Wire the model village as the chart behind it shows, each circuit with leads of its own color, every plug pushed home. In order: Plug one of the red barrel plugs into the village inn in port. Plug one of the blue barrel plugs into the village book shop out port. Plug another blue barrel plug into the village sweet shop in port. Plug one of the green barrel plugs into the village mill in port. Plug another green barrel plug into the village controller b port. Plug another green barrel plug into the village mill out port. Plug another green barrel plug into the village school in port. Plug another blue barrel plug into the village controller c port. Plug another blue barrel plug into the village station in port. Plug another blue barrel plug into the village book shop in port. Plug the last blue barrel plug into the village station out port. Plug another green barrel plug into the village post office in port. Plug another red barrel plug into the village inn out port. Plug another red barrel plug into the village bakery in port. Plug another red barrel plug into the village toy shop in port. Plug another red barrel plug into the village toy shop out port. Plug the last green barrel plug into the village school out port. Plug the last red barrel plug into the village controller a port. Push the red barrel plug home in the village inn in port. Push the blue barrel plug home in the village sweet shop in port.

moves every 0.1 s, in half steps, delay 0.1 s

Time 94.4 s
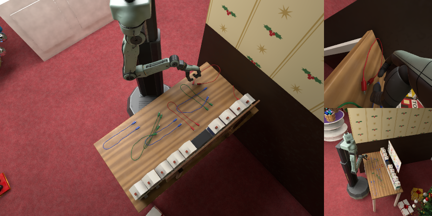C567 R552856462526582450589499546010t522536629i524577631m508553590r487548580e428822462

R516496472533548511500
R515496470532548507500
R515498470533548502500
R513500470535548500500
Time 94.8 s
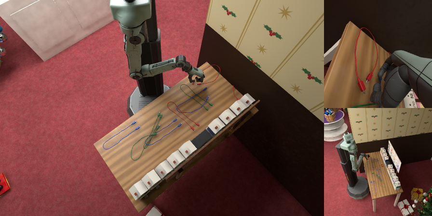C567 R555856457504595468599499511010t522536629i524577631m508553590r487548580e440824465

R512500471534548498500
R512498471532548495500
R511500469531548491500
R509500469532548488500
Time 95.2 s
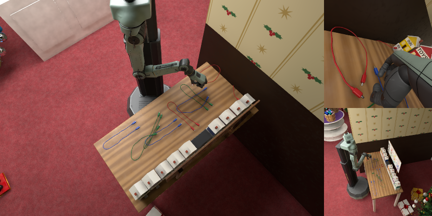C567 R557856451499600494596500473010t522536629i524577631m508553590r487548580e446825466

R508502471529548485500
R506502472528548481500
R504502472526548478500
R504502474523548476500
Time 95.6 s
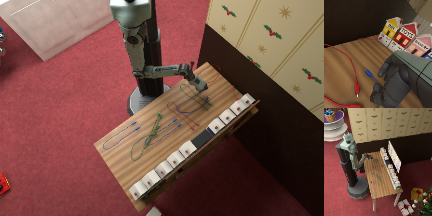C567 R560857446512598517580500440010t522536629i524577631m508553590r487548580e445825467

R505504476521544477500
R504504481517538477500
R501504485510528483500
R503500493506516490500
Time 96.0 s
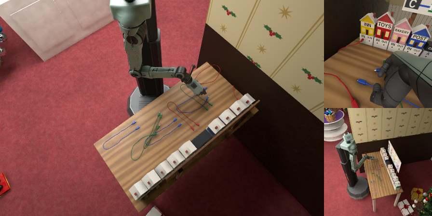C567 R562857440538589525554501416010t522536629i524577631m508553590r487548580e438824469

R501500498503508495500
hold
hold
hold
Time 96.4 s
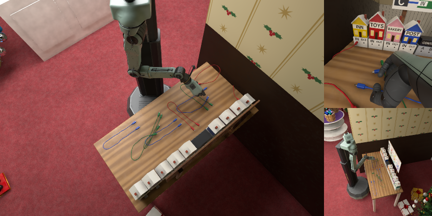C567 R562857440543587525549501413010t522536629i524577631m508553590r487548580e437824469

R507506504
R514512509
R525520517498500500500
R534528523
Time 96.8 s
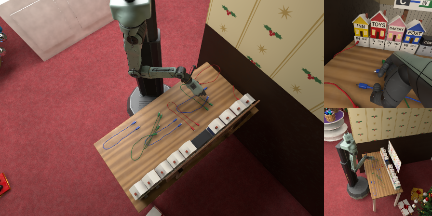C567 R565859441542587524549500413010t522536629i524577631m508553590r487548580e438824469

R537532524
R530532522
R520526514500502500500
R510522508
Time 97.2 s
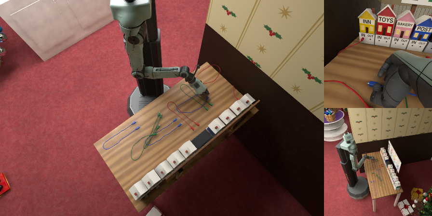C567 R572866446542588523549500413010t522536629i524577631m508553590r487548580e444825467

R503518503
R502512501
hold
hold
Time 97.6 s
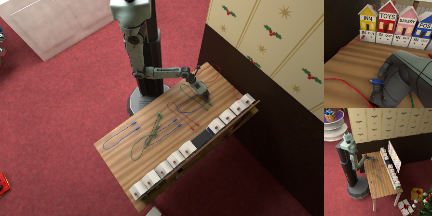C567 R573869447542588523548500412010t522536629i524577631m508553590r487548580e445825466

hold
Rt500503500i500496500
Rt500505500i500495500
Ri500495500
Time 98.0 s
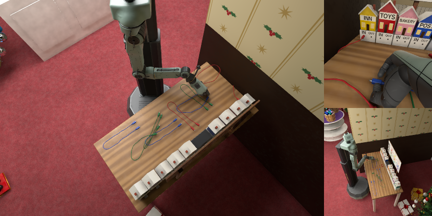C567 R573869447542588523548500412006t522538629i524574631m508553590r487548580e445825466

Ri501495500
Ri501495500
Ri501495500
Rt500501498i500497498r500500499
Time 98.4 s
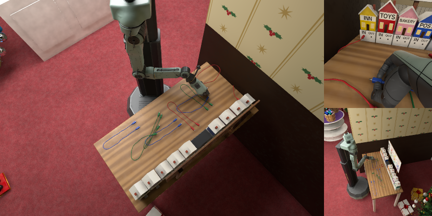C567 R573869447542588523548500412002t522540629i525569631m508553590r487548580e445825466

Rt501508495i501492495m500500497r500500497
Rt502515492i503487492m500500496r500500496
Rt502516492i503486492
R500496500t502517492i503484491m500500496r500500496
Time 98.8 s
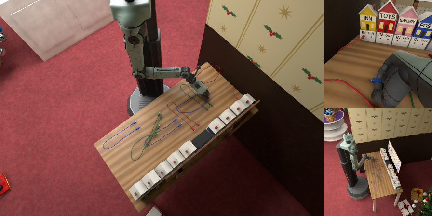C567 R573869447542588523548500412000t523542628i526568630m508553586r487549577e445825466

R500490500m500500496
R500478500r500500497
R500462500m500500496r500501497
R492452494498502500500
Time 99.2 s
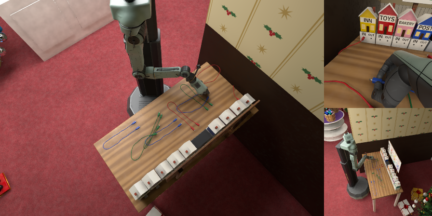C567 R573866447542588523548500412000t522542628i524568631m508553582r487549573e445825466

R479448482498504499500m500500496r500501497
R462448470497508497500
R444450456495512497500m500501497r500501497
R434452446495516495500
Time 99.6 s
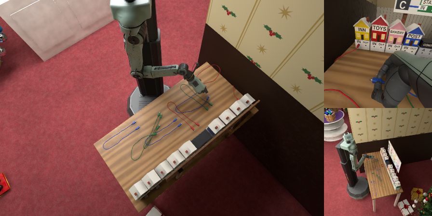C567 R567854441545587519544497410000t522542628i524569631m508553578r487550570e442824467

R429452443495518495500
R427454443495518495500m500501499r500501499
R427454443493520496500
R427454441493522496500
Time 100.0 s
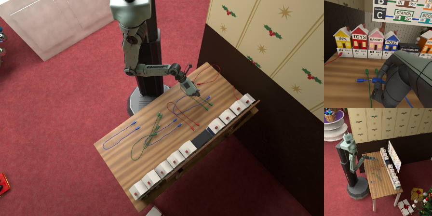C567 R551843429550586510532492405001t522542628i524569631m508554576r487551568e431822471

R429454441491524498500
R430452440486524503500
R436452437480524509500
R438456437472524513500
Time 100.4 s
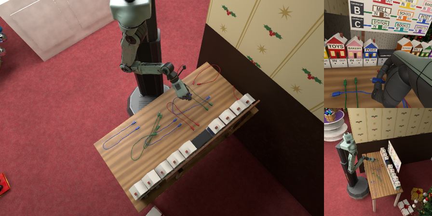C567 R535832415551586494515484402001t522542628i524569631m508555576r487551567e423820477

R440458436465524517500
R438458437459524520500
R436458439460526522500
R438454445460526522500
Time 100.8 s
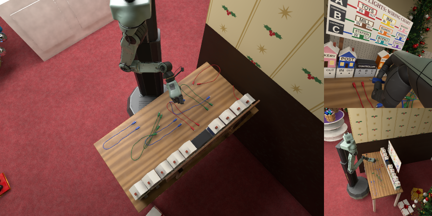C567 R519821398533585460500457410001t522542628i524569631m508555576r487551567e422819479

R443446450459526520500
R457432457459522516500
R473416465456518513500
R487402472453514509500
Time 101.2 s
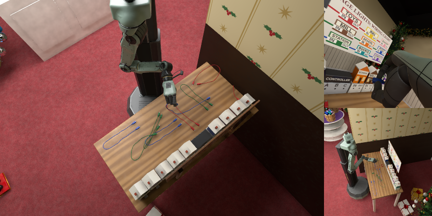C567 R508808388517574435494435424001t522542628i524569631m508555576r487551567e422819478

R499394480454512505500
R507390484457514500500
R509388486459516493500
R509386486464516488500
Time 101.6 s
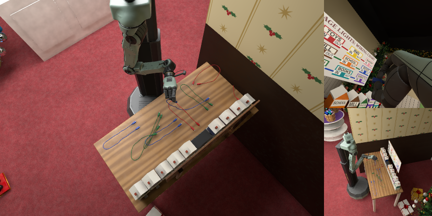C567 R507784383507549413488414450001t522542628i524569631m508555576r487551567e429822474

R509386486469518483500
R507386486472518478500
R507386484476516475500
R506386482479512472500
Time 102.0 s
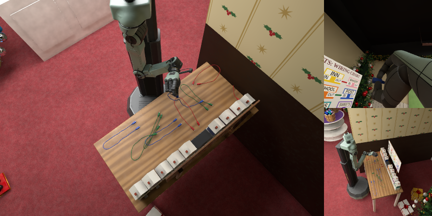C567 R508758380501529404470409472001t522542628i524569631m508555576r487551567e448825468

R507388484481510472500
R505390485482506469500
R503390485482502469500
R503390485482500469500
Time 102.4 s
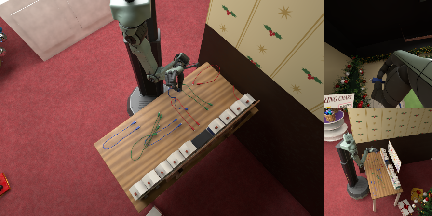C567 R509729375500515401446417488001t522542628i524569631m508555576r487551567e480821454

R503388485482496467500
R500386484482490467500
R498386484482486469500
R499386486481484472500
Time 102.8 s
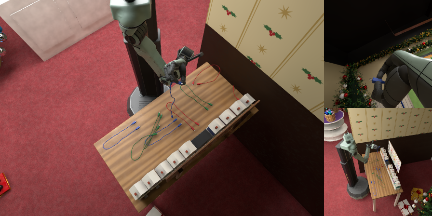C567 R510706372506503400430429493001t522542628i524569631m508555576r487551567e498813445

R499386486477480473500t504516492i504483489
R499390488476478477500
R497398488477476481500
R498414490480478484500
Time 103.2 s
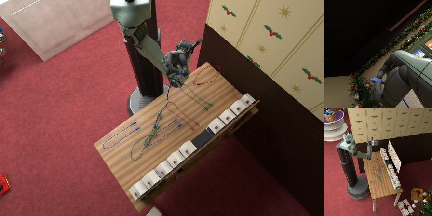C567 R511678369522483404417444491001t523541628i524568631m508555576r487551567e516794428

R498440492485484489500
R499466496490490494500
R500486500
R500496502498498500500
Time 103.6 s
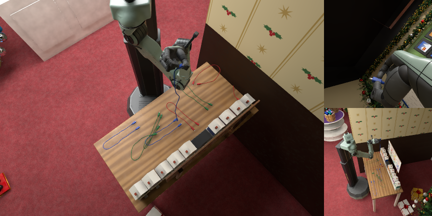C567 R511669368529474408415448488001t523541628i524568631m508555576r487551567e519789422

hold
hold
hold
hold
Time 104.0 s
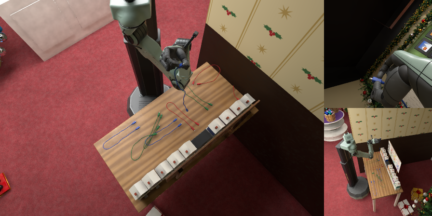C567 R511668368529474408416448488001t523541628i524568631m508555576r487551567e519789422

hold
hold
hold
hold
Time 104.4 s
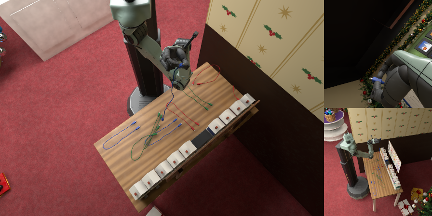C567 R511668368529474408416448488001t524541628i524568631m508555576r487551567e518789422

hold
hold
hold
hold
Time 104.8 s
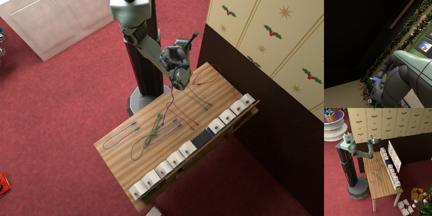C567 R511668368529474408416448488001t524541628i524568631m508555576r487551567e518789422

hold
hold
hold
hold
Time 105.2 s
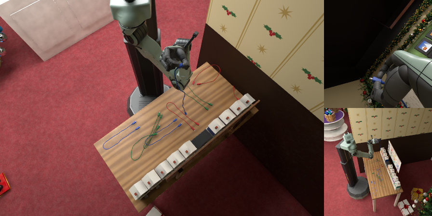C567 R511668368529474408416448488001t524541629i524568631m508555576r487551567e518789422

hold
hold
hold
hold
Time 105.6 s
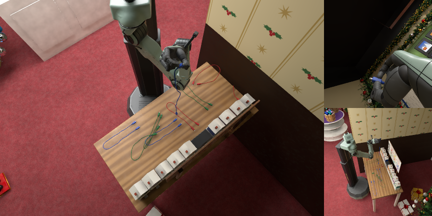C567 R511668368529474408416448488001t524541629i524568631m508555576r487551567e518789422

hold
hold
hold
hold
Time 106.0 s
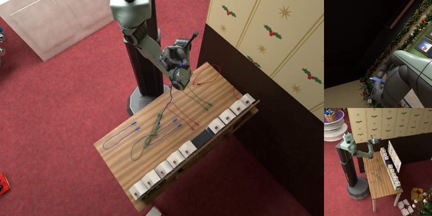C567 R511668368529474408416448488001t524541629i524568631m508555576r487551567e518789422

hold
Rt501517492
hold
hold
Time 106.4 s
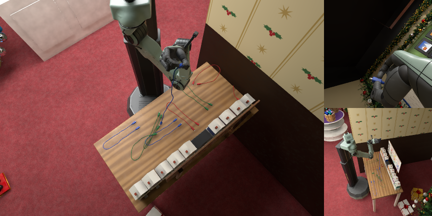C567 R511668368529474408416448488001t523541629i524568631m508555576r487551567e518789422

hold
hold
hold
hold
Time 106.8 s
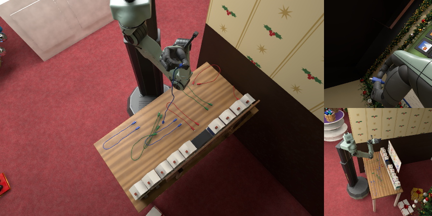C567 R511668368529474408416448488001t523541629i524568631m508555576r487551567e518789422

hold
hold
hold
hold
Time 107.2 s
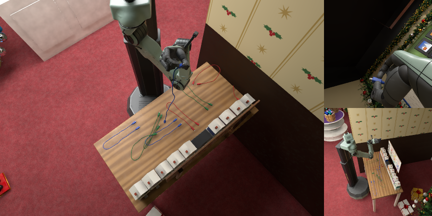C567 R511668368529474408416448488001t523541629i524568631m508555576r487551567e518789422

hold
hold
hold
hold
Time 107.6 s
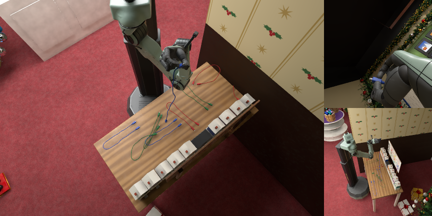C567 R511668368529474408416448488001t523541629i524568631m508555576r487551567e518789422

hold
hold
hold
hold
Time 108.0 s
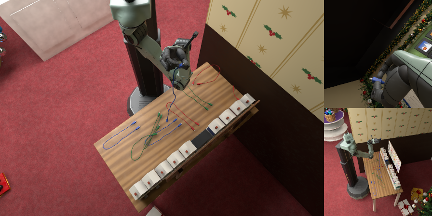C567 R511668368529474408416448488001t523541629i524568631m508555576r487551567e518789422

hold
hold
hold
hold
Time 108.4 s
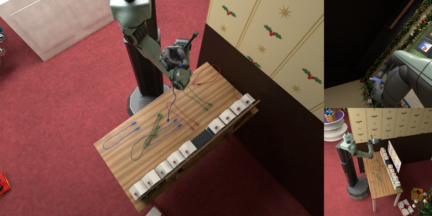C567 R511668368529474408416448488001t523541629i524568631m508555576r487551567e518789422

hold
hold
hold
hold
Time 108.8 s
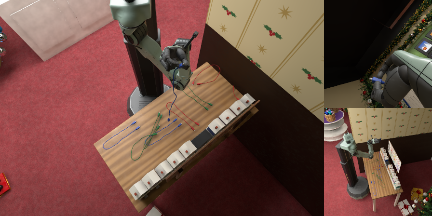C567 R511668368529474408416448488001t523541629i524568631m508555576r487551567e518789422

hold
hold
hold
hold
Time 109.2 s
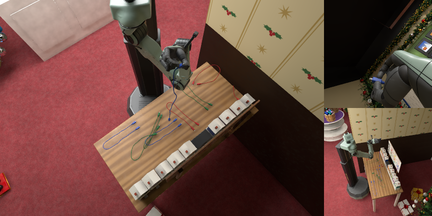C567 R511668368529474408416448488001t523541629i524568631m508555576r487551567e518789422

hold
hold
hold
hold
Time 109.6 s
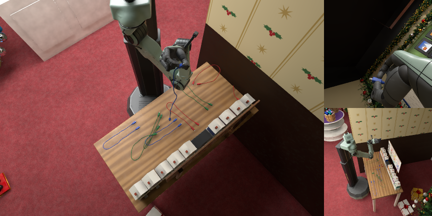C567 R511668368529474408416448488001t523541629i524568631m508555576r487551567e518789422

hold
R492500494
R484500485
R471502474500500502500
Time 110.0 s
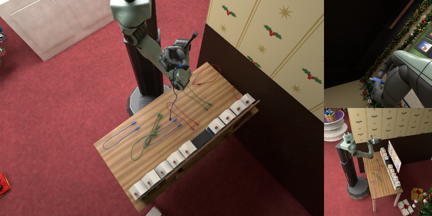C567 R510668367529474408416448488001t523541629i524568631m508555576r487551567e518789421

R461506464
R453510458502502501500
R451514456505502503500
R451520456
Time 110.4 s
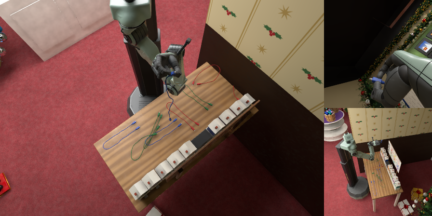C567 R499671357529476407417446488001t523541629i524568631m508555576r487551567e508790411

R451522456502500501500
R451526458503502503500
R453528458503502503500
R455532459
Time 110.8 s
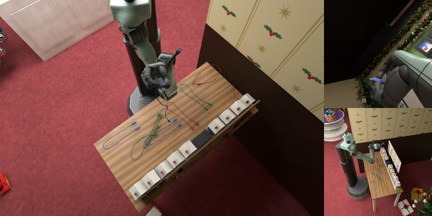C567 R490676349529478407417445487001t523541629i524568631m508555576r487551567e497794406

R456534461502500501500
R456538461503502503500
R458540461503502503500
R460542462
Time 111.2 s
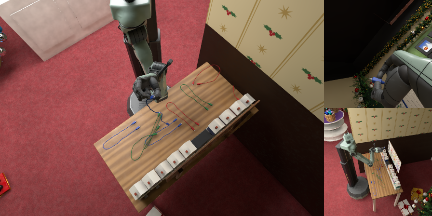C567 R480684340529481406419444487001t523541629i524568631m508555576r487551567e483800405

R459542465502502501500
R461544464
R461544466502500501500
R461546466503500503500
